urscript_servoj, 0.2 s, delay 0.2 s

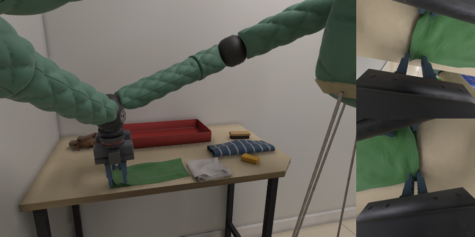R joints 67 -11 -104 62 76 -73 -76, 678 353 20, -4 -2 -100, 43 90 -3, 10. L joints 59 66 -97 111 64 -60 26, 587 396 22, 0 -5 -100, -44 -90 4, 32. Torso joints 866. Base. Camera -55 697 417, 73 -62 -28, -65 -76 0
servoj([1.1745, -0.1942, -1.8231, 1.0831, 1.3210, -1.2674, -1.3304]) # right
rq_move(233) # right
servoj([1.0351, 1.1570, -1.6989, 1.9363, 1.1242, -1.0507, 0.4455]) # left
rq_move(181) # left
set_torso([0.866])
set_base([0.000, 0.000, 0.0000])

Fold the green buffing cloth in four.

rq_move(243) # right
servoj([1.0283, 1.1537, -1.7000, 1.9307, 1.1189, -1.0446, 0.4466]) # left
set_base([0.000, 0.000, -0.0002])
